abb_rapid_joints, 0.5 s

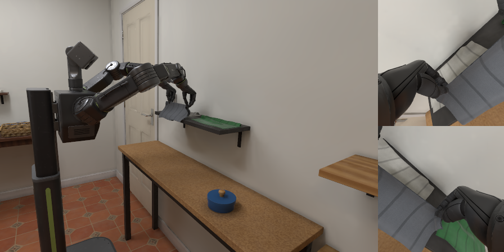R joints 136 48 -120 95 95 -67 44, 573 -243 383, 0 0 -100, 100 0 0, 0, tips 13 36 104, 14 48 105, 2 40 106, -11 38 102, -23 39 92. L joints 131 4 -113 74 101 -69 68, 573 -55 384, 0 0 -100, -100 1 0, 0, tips 13 -29 105, 18 -41 105, 5 -41 106, -11 -38 103, -23 -40 92. Torso joints 730. Base. Camera -125 -1242 519, 57 80 -20, 82 -57 3
T_ROB_R: MoveAbsJ [136.4,47.8,-119.8,94.7,94.9,-67.1,44.4], vmax, fine, tool0;
T_ROB_R: g_MoveTo 0.0;
T_ROB_R: Set_thumb [12.8,35.6,104.0];
T_ROB_R: Set_index [13.9,47.9,105.1];
T_ROB_R: Set_middle [1.8,40.4,105.9];
T_ROB_R: Set_ring [-10.8,37.9,101.7];
T_ROB_R: Set_little [-23.0,39.5,91.7];
T_ROB_L: MoveAbsJ [130.9,3.6,-113.2,74.3,100.6,-69.1,67.6], vmax, fine, tool0;
T_ROB_L: g_MoveTo 0.0;
T_ROB_L: Set_thumb [13.1,-29.3,105.1];
T_ROB_L: Set_index [18.3,-40.8,105.1];
T_ROB_L: Set_middle [5.4,-40.8,105.8];
T_ROB_L: Set_ring [-10.8,-37.9,102.6];
T_ROB_L: Set_little [-23.4,-40.3,92.1];
Set_torso [730.2];
Set_base [0.0,0.0,0.0];

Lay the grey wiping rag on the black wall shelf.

T_ROB_R: MoveAbsJ [130.5,43.7,-119.1,86.4,94.3,-63.5,41.3], vmax, fine, tool0;
T_ROB_R: Set_thumb [16.8,65.5,86.5];
T_ROB_R: Set_index [16.7,31.2,97.5];
T_ROB_R: Set_middle [4.0,30.5,100.3];
T_ROB_R: Set_little [-23.0,39.9,92.5];
T_ROB_L: MoveAbsJ [125.3,0.8,-113.9,65.1,98.8,-67.5,62.5], vmax, fine, tool0;
T_ROB_L: Set_thumb [17.0,-64.9,86.1];
T_ROB_L: Set_index [15.0,-22.7,96.1];
T_ROB_L: Set_middle [4.0,-30.8,100.2];
T_ROB_L: Set_ring [-10.8,-37.7,102.5];
T_ROB_L: Set_little [-23.3,-41.0,92.0];
